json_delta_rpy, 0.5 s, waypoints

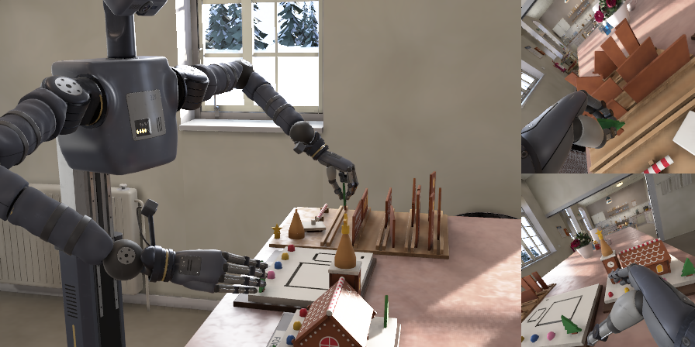R 532 -234 1025, 13 89 -44, 98 -4 20, 96, tips 15 -12 123, 21 106 124, 4 106 125, -13 107 122, -28 104 102. L 420 506 990, 14 6 -99, -97 -18 -15, 1, tips 15 -39 124, 24 -57 125, 6 -53 126, -10 -40 61, -21 -40 55. Base. Camera 1211 -1238 1480, -51 83 -22, 85 52 -2

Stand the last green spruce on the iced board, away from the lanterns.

{"right": {"position": {"x": 0.6, "y": -0.4, "z": -0.4}, "index": {"index_x": 0.0, "index_y": -0.1, "index_z": 0.0}, "ring": {"ring_x": 0.0, "ring_y": -0.1, "ring_z": 0.0}}, "left": {"position": {"x": 38.2, "y": -131.5, "z": 15.6}, "rotation": {"roll": 3.0, "pitch": -2.7, "yaw": 0.4}, "grip": 0.00, "thumb": {"thumb_x": 1.6, "thumb_y": -16.9, "thumb_z": -6.6}, "index": {"index_x": -1.4, "index_y": 7.7, "index_z": -2.8}, "middle": {"middle_x": -0.6, "middle_y": 10.0, "middle_z": -4.9}, "ring": {"ring_x": 0.0, "ring_y": -1.0, "ring_z": -3.6}, "little": {"little_x": -0.1, "little_y": -0.2, "little_z": -2.6}}}
